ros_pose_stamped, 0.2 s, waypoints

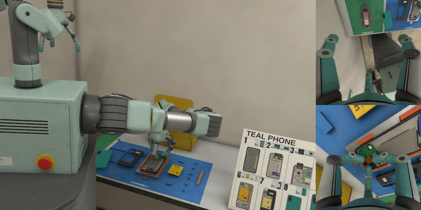R 438 -400 18, 0 0 -100, -10 100 0, 20, tips 0 -18 132, 16 9 132, -15 8 132. L 466 46 494, 0 0 -100, 0 -100 0, 142, tips 0 82 147, 71 -41 147, -71 -41 147. Base. Camera -669 -278 666, 94 -9 -33, -7 -100 7
right_pose: {position: {x: 0.4381, y: -0.4003, z: 0.0180}, orientation: {x: -0.049, y: 0.999, z: 0.001, w: 0.002}}
right_gripper: {position: 0.0202}
right_thumb: {thumb_x: 0.0000, thumb_y: -0.0184, thumb_z: 0.1320}
right_index: {index_x: 0.0161, index_y: 0.0089, index_z: 0.1320}
right_middle: {middle_x: -0.0153, middle_y: 0.0085, middle_z: 0.1318}
left_pose: {position: {x: 0.4656, y: 0.0460, z: 0.4945}, orientation: {x: -1.000, y: 0.000, z: 0.001, w: 0.001}}
left_gripper: {position: 0.1421}
left_thumb: {thumb_x: 0.0000, thumb_y: 0.0820, thumb_z: 0.1466}
left_index: {index_x: 0.0711, index_y: -0.0410, index_z: 0.1465}
left_middle: {middle_x: -0.0711, middle_y: -0.0410, middle_z: 0.1465}
base: {forward: 0.0000, left: 0.0000, turn_left: 0.000}

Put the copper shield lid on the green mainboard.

right_pose: {position: {x: 0.4381, y: -0.4008, z: 0.0218}, orientation: {x: -0.052, y: 0.999, z: 0.001, w: 0.002}}
right_gripper: {position: 0.0201}
right_thumb: {thumb_x: 0.0000, thumb_y: -0.0184, thumb_z: 0.1321}
right_index: {index_x: 0.0169, index_y: 0.0097, index_z: 0.1329}
right_middle: {middle_x: -0.0151, middle_y: 0.0081, middle_z: 0.1318}
left_pose: {position: {x: 0.4653, y: 0.0464, z: 0.4947}, orientation: {x: -1.000, y: 0.000, z: 0.001, w: 0.000}}
base: {forward: -0.0001, left: -0.0002, turn_left: 0.000}
